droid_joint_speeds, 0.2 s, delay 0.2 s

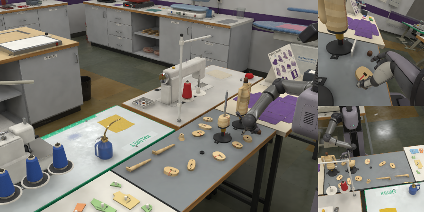R joints 79 28 65 108 59 111 33, 415 -141 812, 47 -22 -85, -42 -91 0, 47, tips 13 -1 104, 12 79 105, 5 37 62, -8 34 55. Torso joints 779. Base. Camera -324 1479 1795, 60 -67 -43, -75 -66 0

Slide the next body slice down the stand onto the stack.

[0.06, -0.03, -0.08, 0.01, 0.05, -0.06, 0.04, 0.43, 0.000, 0.000, 0.000, 0.000, 0.000, 0.000, 0.000, 0.000, 0.000, 0.000, 0.000, 0.000, -0.001, 0.000, 0.000, 0.00]
